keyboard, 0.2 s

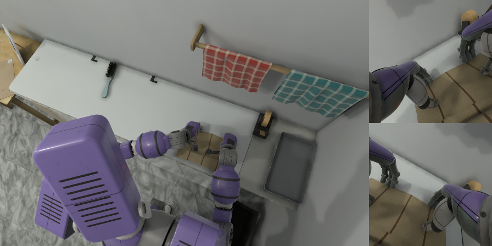R 99 1145 322, -13 99 5, 40 0 92, 43, tips 15 18 124, 21 75 125, 4 75 125, -12 76 122. L -31 1144 371, 12 99 -6, -40 -1 -92, 43, tips 15 -18 124, 21 -76 125, 4 -76 125, -13 -76 122. Base. Camera 1965, -8 93 36, 100 8 0

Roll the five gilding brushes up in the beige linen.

R> f3 s1 L> a1 f4 s2
